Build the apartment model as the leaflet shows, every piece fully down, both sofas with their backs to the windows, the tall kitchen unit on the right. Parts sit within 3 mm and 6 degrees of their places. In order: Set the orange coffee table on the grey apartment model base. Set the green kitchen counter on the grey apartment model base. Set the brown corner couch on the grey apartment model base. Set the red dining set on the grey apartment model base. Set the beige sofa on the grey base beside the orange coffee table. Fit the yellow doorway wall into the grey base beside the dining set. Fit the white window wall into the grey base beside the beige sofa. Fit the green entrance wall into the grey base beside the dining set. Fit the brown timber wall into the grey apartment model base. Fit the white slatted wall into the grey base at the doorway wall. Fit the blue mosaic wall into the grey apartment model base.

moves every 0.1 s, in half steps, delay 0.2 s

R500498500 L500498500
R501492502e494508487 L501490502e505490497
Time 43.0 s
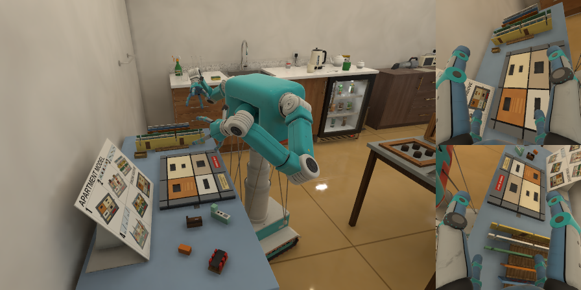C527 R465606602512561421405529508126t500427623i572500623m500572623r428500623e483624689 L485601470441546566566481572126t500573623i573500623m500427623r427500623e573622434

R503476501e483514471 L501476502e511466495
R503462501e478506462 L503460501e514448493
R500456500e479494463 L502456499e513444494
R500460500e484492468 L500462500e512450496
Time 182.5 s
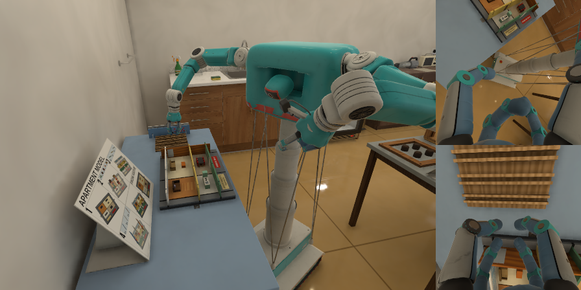C527 R428641570489599496584507447028t500479623i521500623m500521623r478500623e472543617 L547572386476576560471435570071t500602602i533500623m500517579r467500623e625547383

R455496598
R455496598501500502500
R455498597
R455498597501498502500
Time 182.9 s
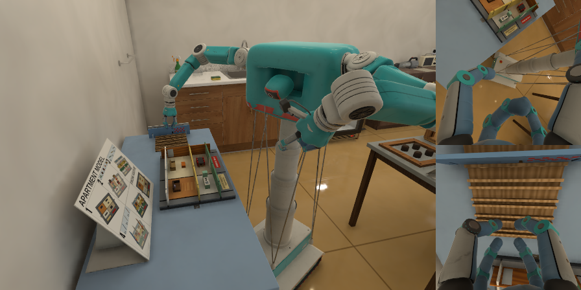C527 R418641592488599496584508446028t500479623i521500623m500521623r478500623e474542620 L547572386476576560471435570071t500602602i533500623m500517579r467500623e625547383

R458500595
R462502584
R473514563
R483520538501500502500
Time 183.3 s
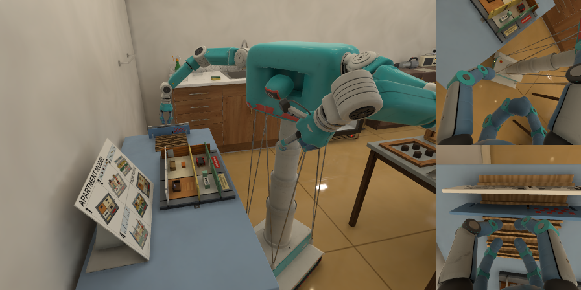C527 R408641612488599496584508447028t500479623i521500623m500521623r478500623e474548620 L547572386476576560471435570071t500602602i533500623m500517579r467500623e625547383

R492514520
hold
R500498500
hold
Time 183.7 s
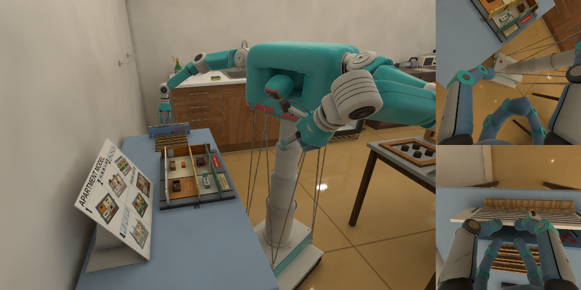C527 R405645619487599496584509447028t500479623i521500623m500521623r478500623e474554618 L547572386476576560471435570071t500602602i533500623m500517579r467500623e625547383

hold
hold
R501512502
R501528502498498501500
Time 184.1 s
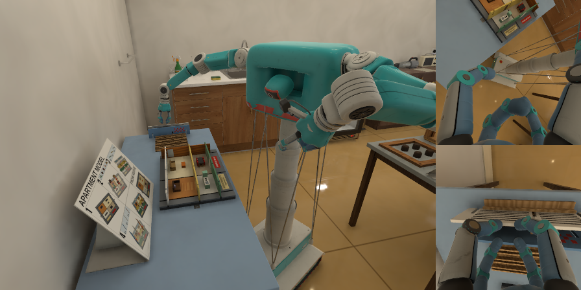C527 R404645619487599497584509447028t500479623i521500623m500521623r478500623e474554618 L547572386476576560471435570071t500602602i533500623m500517579r467500623e625547383

R500532500
R500526500
R502520499
R503516501
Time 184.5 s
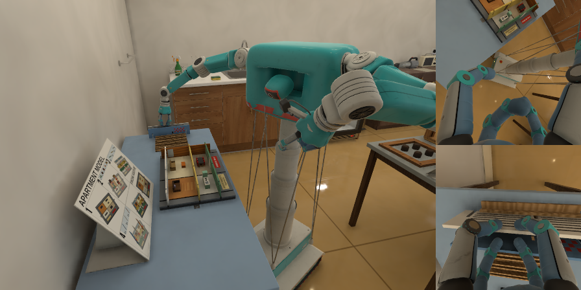C527 R404651619487599496585509448028t500479623i521500623m500521623r478500623e473560615 L547572386476576560471435570071t500602602i533500623m500517579r467500623e625547383

R501508502
hold
hold
hold
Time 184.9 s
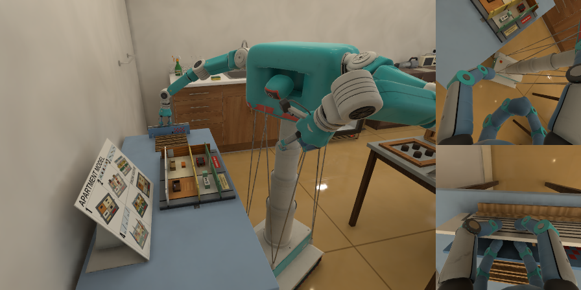C527 R404654619487599496585509448028t500479623i521500623m500521623r478500623e473562614 L547572386476576560471435570071t500602602i533500623m500517579r467500623e625547383

hold
Rt500503500i496500500m500497500r504500500
Rt500504500m500491500r510500500
Rt500504500i495500500m500493500r507500500
Rt500504500i495500500m500496500r505500500
Rt500504500i495500500m500496500r504500500
Rt500504500i496500500
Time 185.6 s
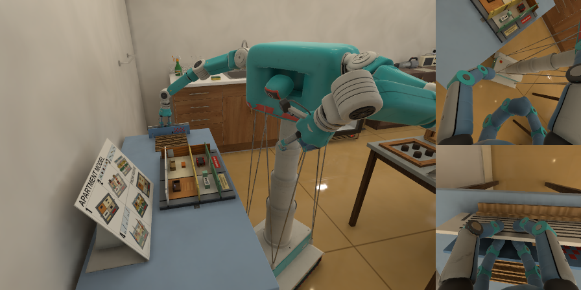C527 R404654619487599496585509448018t500483623i517500623m500515623r485500623e473562614 L547572386476576560471435570071t500602602i533500623m500517579r467500623e625547383

Rt500502499i495500498m500495498r505500498
Rt500508496i487500493m500487493r513500493
Rt500513493i481500488m500481488r520500488
Rt500512494m500483490r517500490
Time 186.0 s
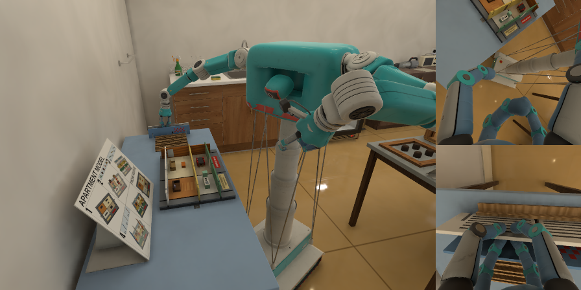C527 R404654619487599496585509448011t500487623i512500623m500512623r489500623e473562614 L547572386476576560471435570071t500602602i533500623m500517579r467500623e625547383

Ri483500490
Rt500509494m500485491r515500491
Rt500509495i485500491m500486492r514500492
R502494499i486500492m500487492r513500492
R502480499i485500491m500486492r514500492
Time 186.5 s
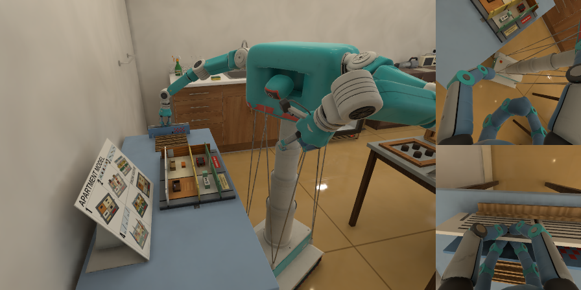C527 R404654619487599496585509448007t500489621i511500622m500509621r491500622e473562614 L547572386476576560471435570071t500602602i533500623m500517579r467500623e625547383

R501462502
R500438500
R504420494
R512414470
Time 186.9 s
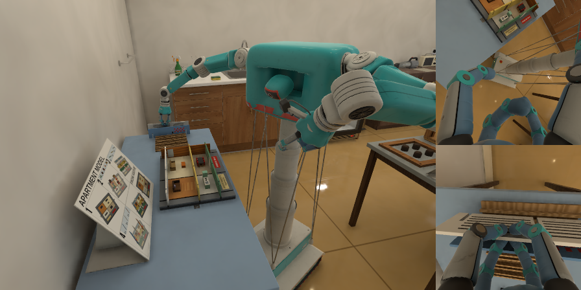C527 R404646619487599496585509448007t500489622i511500622m500509621r491500622e474555618 L547572386476576560471435570071t500602602i533500623m500517579r467500623e625547383

R522420442500500500500
R534444416
R538470402
R538486398
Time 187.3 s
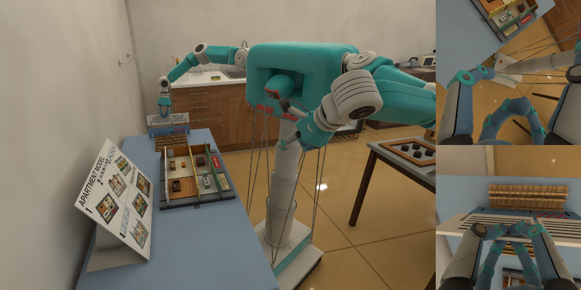C527 R409631607486599496585510448007t500489622i511500622m500509621r491500622e475537621 L547572386476576560471435570071t500602602i533500623m500517579r467500623e625547383

R540494397500502500500
R542498396
R541498394
R539498395i485499492m501487493r513499493
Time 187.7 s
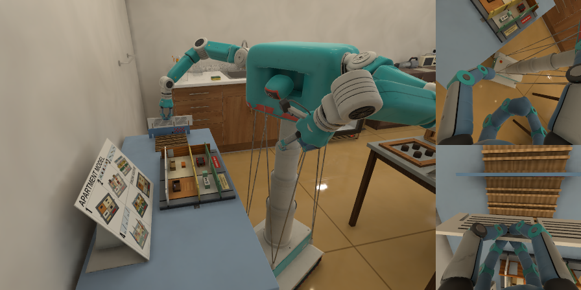C527 R417629585486599497584510447007t500489622i511500622m500509621r491500622e475534620 L547572386476576560471435570071t500602602i533500623m500517579r467500623e625547383

R539498395
R541498394e477534476
R542496396e475538468
R540496397t500508496i486499492m501488493r512499493e470540459
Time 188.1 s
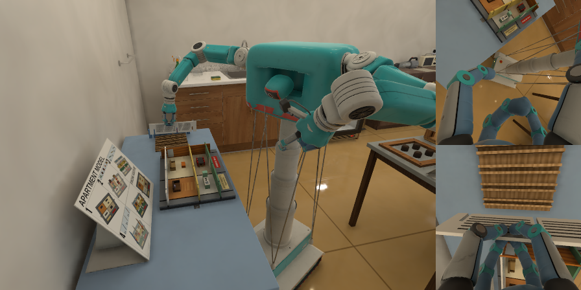C527 R426629562486599497584510447007t500489622i511500622m500509622r491500622e471540616 L547572386476576560471435570071t500602602i533500623m500517579r467500623e625547383

R540498397i487499492m501488493r512499493e470546454
R540498397i487499492m501489493r511499493
R541494394500502500500t500507496i488499493m501489494r511499494
R542498396i488499493m501490494r510499494
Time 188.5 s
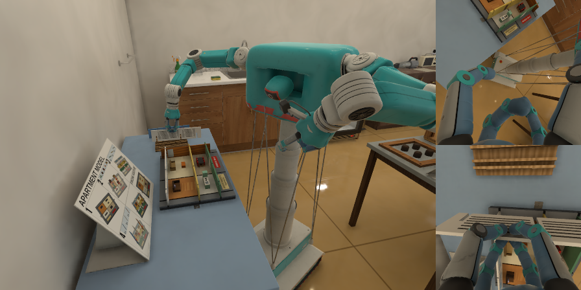C527 R435629540486599497584510447007t500489622i511500622m500510622r491500622e464550606 L547572386476576560471435570071t500602602i533500623m500517579r467500623e625547383

R540498397
R540498397
R540498397i488499493m501489494r511499494
R542496396
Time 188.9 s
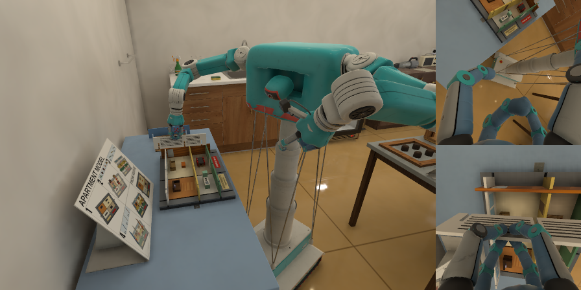C527 R443629517486599497584510447007t500489622i511500622m500510622r491500622e459561590 L547572386476576560471435570071t500602602i533500623m500517579r467500623e625547383

R542496396i487499493m501489494r511499494
R539498400500502500500i487499493m501489494r511499494
R536502410i487499493m501489494r511499494
R526512436i487499493m501489494r511499494
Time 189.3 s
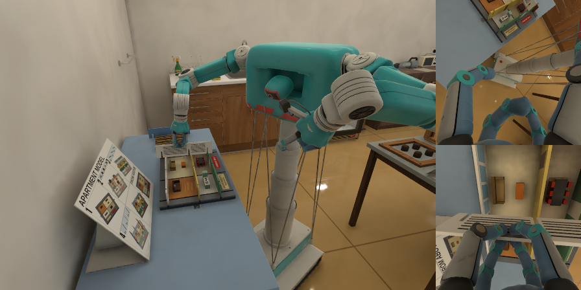C527 R452629495487599498584510446007t500489622i511500622m500510622r491500622e458569569 L547572386476576560471435570071t500602602i533500623m500517579r467500623e625547383

R518520460i487499493m501489494r511499494
R510514484i487499493m501489494r511499494
Ri487499493m501489494r511499494
R501498502i487499493m501489494r511499494
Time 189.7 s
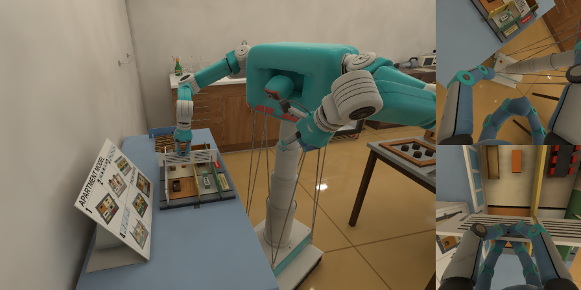C527 R456632485487599498583510446007t500489622i511500622m500510622r491500622e460572559 L547572386476576560471435570071t500602602i533500623m500517579r467500623e625547383

Ri487499493m501489494r511499494
Ri487499493m501489494r511499494
R503504501501498497500i487499492m502489494r511499494
R504510503499496494500t500508495i487499492m502489494r511499494
R504516503500496496500i487499492m502489494r511499494
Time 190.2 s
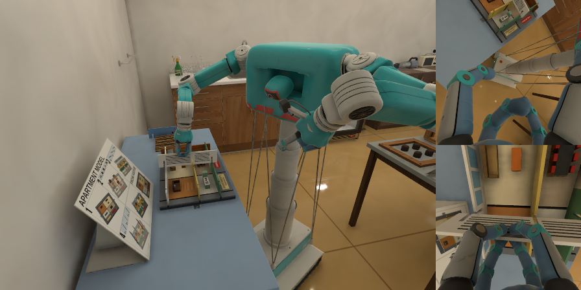C527 R456632485487599498584510446007t500489622i511500622m500510622r491500622e460573559 L547572386476576560471435570071t500602602i533500623m500517579r467500623e625547383

R502518504i487499493m502489494r511499494e504502498
R503526501t500509495i486499492m502487493r512499493
R500530500i485499491m502486492r513499492
R501532502i484499490m502486491r514499492
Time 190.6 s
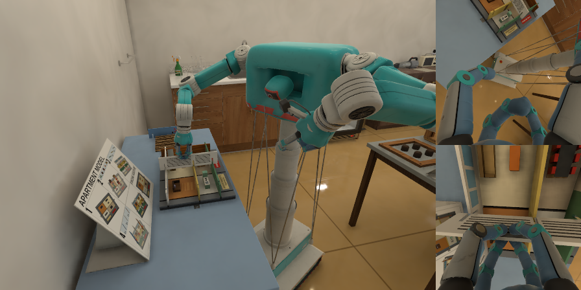C527 R456637485489599498585508448007t500489621i511500622m500510622r491500622e461574559 L547572386476576560471435570071t500602602i533500623m500517579r467500623e625547383

R501526502i484499490m502486491r514499492
R503524501502500499500i484499491m502486492r513499493
R502522499i484499490m502486491r514499492
R501520502t500510494i484499490m502486491r514499492
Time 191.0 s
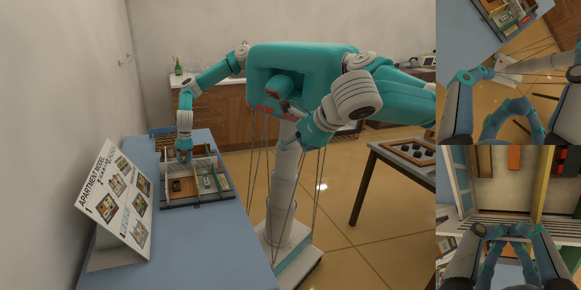C527 R456644485490599498585508448007t500489621i511500622m500509621r491500622e462577558 L547572386476576560471435570071t500602602i533500623m500517579r467500623e625547383

R501514502502500499500i484499490m502486491r514499492
R501506502i484499490m502486491r514499492
Ri484499490m502486491r514499492
Ri484499490m502486491r514499492
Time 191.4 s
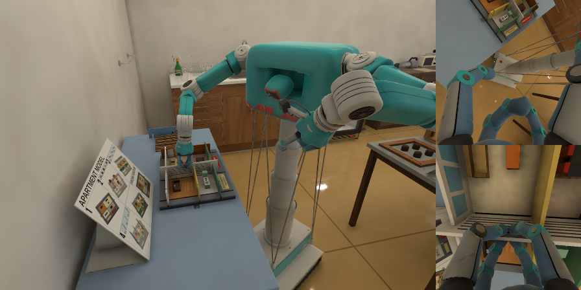C527 R456648485490600499585508448007t500489621i511500622m500510621r491500622e463578556 L547572386476576560471435570071t500602602i533500623m500517579r467500623e625547383

Ri484499490m502485492r514499492
R501498502i483499489m502485491r514499491
R500502500498500501500i483499489m502485491r514499491
R498506501497500499500i483499490m502485491r514499492
R500504500i483499490m502485491r514499492
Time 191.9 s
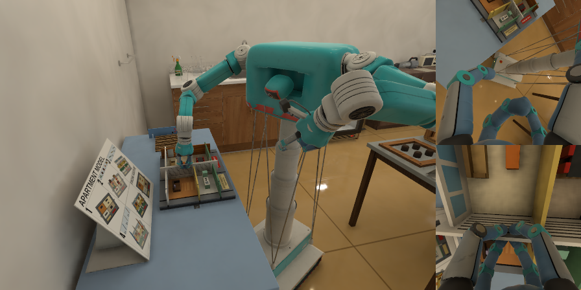C527 R456648485490600499585508448007t500489621i510500622m500509622r491500622e463579557 L547572386476576560471435570071t500602602i533500623m500517579r467500623e625547383

Ri483499490m502485491r514499492
R502500499i483499490m502485491r514499492
R502500499498500501500i483499490m502485491r514499492
R503502501i483499490m502485491r514499492
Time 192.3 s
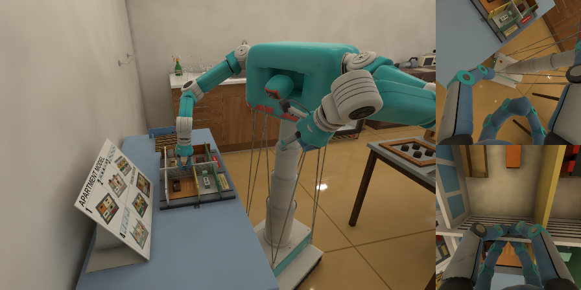C527 R456650485491600498585507448007t500489621i511500622m500509622r491500622e464579557 L547572386476576560471435570071t500602602i533500623m500517579r467500623e625547383

R502502504496500502500i483499490m502485491r514499492
R502502504i483499490m502485491r514499492
R502502504498500501500i483499490m502485491r514499492
R501502502i483499490m502485491r514499492
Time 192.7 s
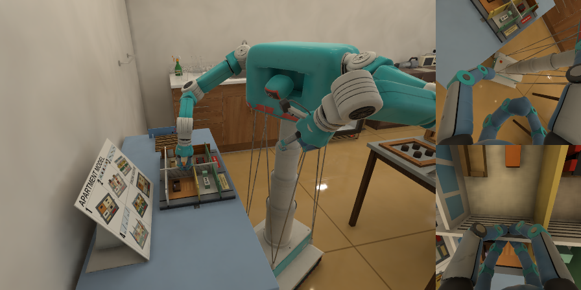C527 R456651485490599497585507448007t500489621i511500622m500509622r491500622e464580558 L547572386476576560471435570071t500602602i533500623m500517579r467500623e625547383

R501502502i483499490m502485491r514499492
Ri483499490m502485491r514499492
R501500502i483499489m502485491r514499492
Ri483499489m502485491r514499492
Ri483499489m502485491r514499492
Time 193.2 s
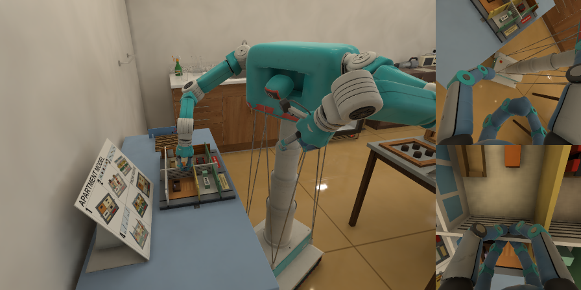C527 R456651485490599496585507448007t500489621i511500622m500510621r490500622e464580558 L547572386476576560471435570071t500602602i533500623m500517579r467500623e625547383

Rt500507496i487499492m502489493r510499494
Rt500502499i495500498m501496498r504500498
Rt500499500i501500500m500501500r499500500
Rt500498500i502500500m500502500r498500500
Rt500497500i503500500m500503500r497500500
Rt500496500i504500500m500504500r496500500
Rt500492501i508500501m500509501r491500501
Rt500494501m500509501r491500501
Rt500496501m500506501r494500501
